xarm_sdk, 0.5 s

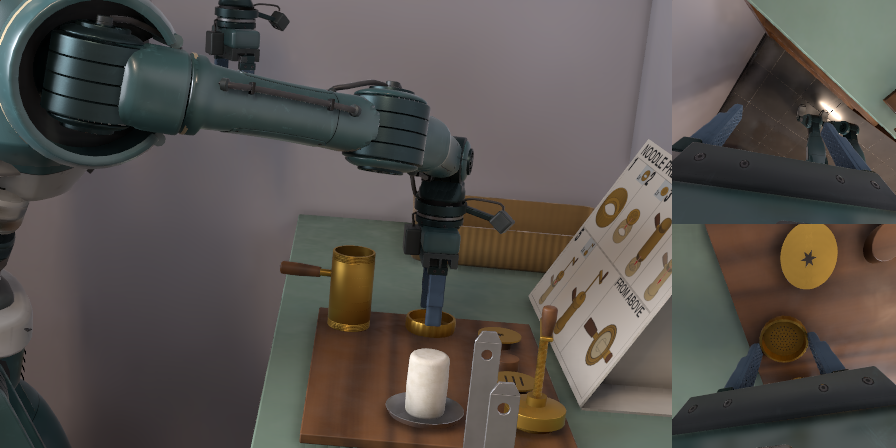R 557 -38 843, 1 0 -100, -40 -92 0, 64. L 415 424 1049, 0 0 -100, 0 -100 0, 110. Base. Camera -181 -1300 1328, 41 88 -25, 91 -40 7
right.set_servo_cartesian([556.5, -37.6, 843.0, -179.8, -0.3, -23.4])
right.set_gripper_position(497)
left.set_servo_cartesian([414.9, 424.3, 1049.1, 180.0, 0.0, 0.1])
left.set_gripper_position(850)
base.move(0.0, 0.0, 0.0)

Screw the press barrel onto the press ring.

right.set_servo_cartesian([555.7, -38.2, 860.0, -179.9, -0.3, -22.4])
right.set_gripper_position(604)
left.set_servo_cartesian([414.9, 424.1, 1049.1, 180.0, 0.0, 0.1])
base.move(-0.2, -0.1, 0.0)
